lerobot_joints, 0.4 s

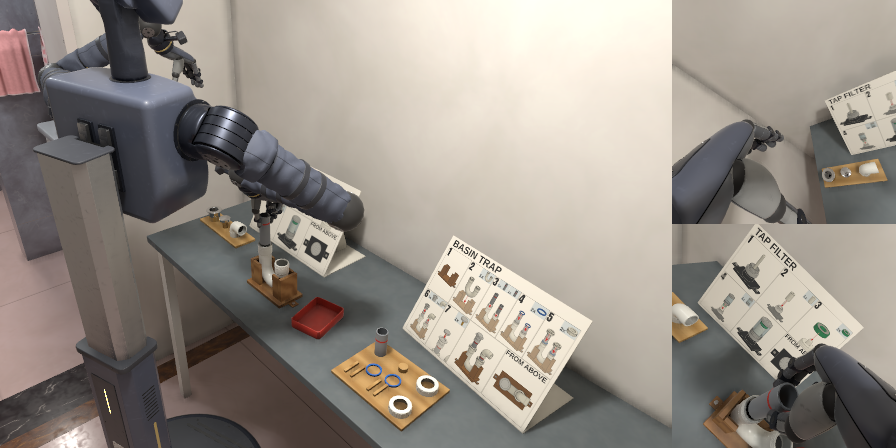R joints 43 34 -85 126 9 -94 92, 394 -68 231, 0 5 -100, 99 -10 0, 24, tips 15 24 124, 23 63 126, 6 63 125, -10 43 56, -22 42 50. L joints 74 63 -45 123 69 -98 50, 485 273 545, 0 0 -100, -100 0 0, 96, tips 15 12 123, 21 -106 124, 4 -106 125, -13 -107 122, -28 -104 102. Torso joints 919. Base. Camera -703 -885 1001, 77 41 -50, 48 -87 3
{"right_j1.pos": 43.2, "right_j2.pos": 33.9, "right_j3.pos": -84.6, "right_j4.pos": 126.4, "right_j5.pos": 9.3, "right_j6.pos": -94.3, "right_j7.pos": 92.3, "right_grip.pos": 25, "right_thumb_x.pos": 15.4, "right_thumb_y.pos": 23.9, "right_thumb_z.pos": 124.5, "right_index_x.pos": 23.4, "right_index_y.pos": 62.7, "right_index_z.pos": 126.1, "right_middle_x.pos": 6.5, "right_middle_y.pos": 63.2, "right_middle_z.pos": 125.2, "right_ring_x.pos": -10.0, "right_ring_y.pos": 43.1, "right_ring_z.pos": 55.9, "right_little_x.pos": -22.0, "right_little_y.pos": 42.1, "right_little_z.pos": 50.4, "left_j1.pos": 73.6, "left_j2.pos": 62.8, "left_j3.pos": -45.1, "left_j4.pos": 123.5, "left_j5.pos": 69.2, "left_j6.pos": -97.6, "left_j7.pos": 50.2, "left_grip.pos": 100, "left_thumb_x.pos": 15.1, "left_thumb_y.pos": 12.0, "left_thumb_z.pos": 123.1, "left_index_x.pos": 21.1, "left_index_y.pos": -105.7, "left_index_z.pos": 124.2, "left_middle_x.pos": 4.0, "left_middle_y.pos": -106.2, "left_middle_z.pos": 125.3, "left_ring_x.pos": -12.5, "left_ring_y.pos": -106.9, "left_ring_z.pos": 121.5, "left_little_x.pos": -28.1, "left_little_y.pos": -104.4, "left_little_z.pos": 102.2, "t1.pos": 918.5, "forward.pos": 0.0, "left.pos": 0.0, "turn_left.pos": 0.0}

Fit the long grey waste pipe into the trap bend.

{"right_j1.pos": 40.7, "right_j2.pos": 34.0, "right_j3.pos": -86.5, "right_j4.pos": 122.4, "right_j5.pos": 5.5, "right_j6.pos": -89.4, "right_j7.pos": 93.6, "right_grip.pos": 10, "right_thumb_x.pos": 18.5, "right_thumb_y.pos": 46.9, "right_thumb_z.pos": 118.3, "right_index_x.pos": 21.3, "right_index_y.pos": 48.0, "right_index_z.pos": 121.1, "right_middle_x.pos": 5.7, "right_middle_y.pos": 55.1, "right_middle_z.pos": 121.4, "right_ring_x.pos": -10.2, "right_ring_y.pos": 42.9, "right_ring_z.pos": 55.8, "right_little_x.pos": -21.5, "right_little_y.pos": 41.6, "right_little_z.pos": 50.7, "left_j1.pos": 73.6, "left_j2.pos": 62.8, "left_j3.pos": -45.1, "left_j4.pos": 123.5, "left_j5.pos": 69.1, "left_j6.pos": -97.6, "left_j7.pos": 50.2, "left_grip.pos": 100, "left_thumb_x.pos": 15.1, "left_thumb_y.pos": 12.0, "left_thumb_z.pos": 123.1, "left_index_x.pos": 21.1, "left_index_y.pos": -105.7, "left_index_z.pos": 124.2, "left_middle_x.pos": 4.0, "left_middle_y.pos": -106.2, "left_middle_z.pos": 125.3, "left_ring_x.pos": -12.5, "left_ring_y.pos": -106.9, "left_ring_z.pos": 121.5, "left_little_x.pos": -28.1, "left_little_y.pos": -104.4, "left_little_z.pos": 102.2, "t1.pos": 918.8, "forward.pos": 0.0, "left.pos": 0.0, "turn_left.pos": 0.0}
